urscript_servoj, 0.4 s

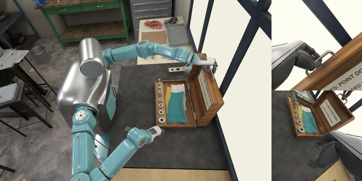R joints 101 81 -84 130 -93 58 -168, 442 -264 152, 0 0 -100, 77 64 0, 49, tips 15 15 125, 21 78 126, 4 79 126. L joints 110 8 -80 52 42 -59 53, 784 71 312, 45 0 -89, -89 -1 -45, 0, tips 15 -43 123, 22 -53 125, 4 -51 124. Torso joints 223. Base. Camera 460 -613 1005, -13 63 -77, 99 5 -12
servoj([1.7677, 1.4105, -1.4600, 2.2732, -1.6298, 1.0183, -2.9381]) # right
rq_move(125) # right
set_thumb([0.015, 0.015, 0.125]) # right
set_index([0.021, 0.078, 0.126]) # right
set_middle([0.004, 0.079, 0.126]) # right
servoj([1.9259, 0.1418, -1.3978, 0.9104, 0.7415, -1.0364, 0.9280]) # left
rq_move(255) # left
set_thumb([0.015, -0.043, 0.123]) # left
set_index([0.022, -0.053, 0.125]) # left
set_middle([0.004, -0.051, 0.124]) # left
set_torso([0.223])
set_base([0.000, 0.000, 0.0000])

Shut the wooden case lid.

servoj([1.7674, 1.4128, -1.4603, 2.2748, -1.6298, 1.0171, -2.9388]) # right
rq_move(126) # right
servoj([1.9304, 0.1352, -1.3968, 0.9016, 0.7428, -1.0404, 0.9222]) # left
set_thumb([0.018, -0.067, 0.111]) # left
set_index([0.019, -0.036, 0.117]) # left
set_middle([0.005, -0.044, 0.120]) # left
